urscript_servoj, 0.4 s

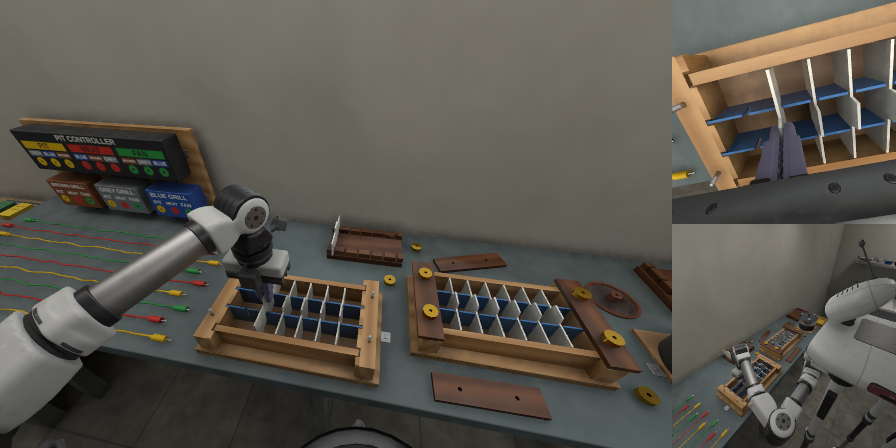R joints -99 95 78 126 79 97 151, 546 223 953, 0 0 -100, 2 -100 0, 2. Torso joints 606. Base. Camera 254 16 1409, 77 15 -63, 19 -98 0
servoj([-1.7362, 1.6595, 1.3537, 2.1995, 1.3710, 1.6935, 2.6342])
rq_move(250)
set_torso([0.606])
set_base([0.000, 0.000, 0.0000])

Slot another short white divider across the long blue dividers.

servoj([-1.7389, 1.6366, 1.3965, 2.2128, 1.4135, 1.6720, 2.6322])
rq_move(213)
